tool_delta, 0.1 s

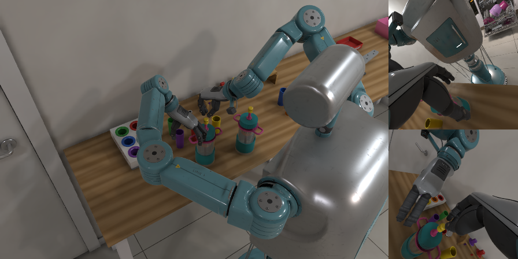R 41 795 855, -13 99 8, -82 -15 55, 3, tips 15 38 125, 21 56 126, 4 56 125. L -29 850 780, 1 100 -1, -97 1 24, 80, tips 15 1 125, 21 -94 125, 4 -95 125. Base. Camera 1917, 0 72 70, 100 1 0

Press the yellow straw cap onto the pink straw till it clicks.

R500501494487500500501t500500500i500500500m500500500 L500500500500500500501t501500500i500500500m500500500 B500500500
